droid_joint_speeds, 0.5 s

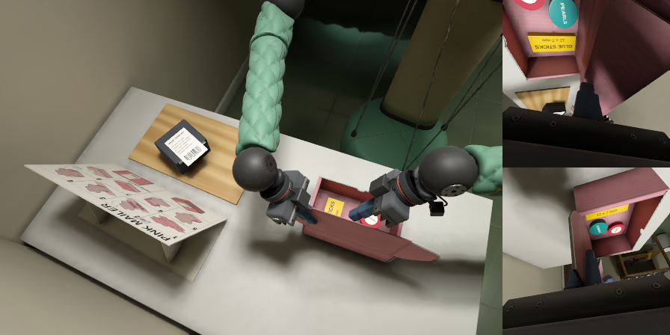R joints 43 23 -42 70 79 -82 -75, 878 -105 954, -11 61 -78, -99 -17 0, 3. L joints 53 31 -75 94 49 -51 -23, 833 -24 983, 40 -45 -79, 91 16 38, 0. Torso joints 932. Base. Camera 1110 -48 1671, -34 -31 -89, -54 84 -9

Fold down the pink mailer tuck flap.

[0.00, 0.00, 0.00, 0.01, 0.00, 0.00, 0.00, 1.00, -0.09, 0.19, 0.02, 0.32, -0.08, -0.07, 0.13, 0.64, 0.000, 0.000, 0.000, 0.000]
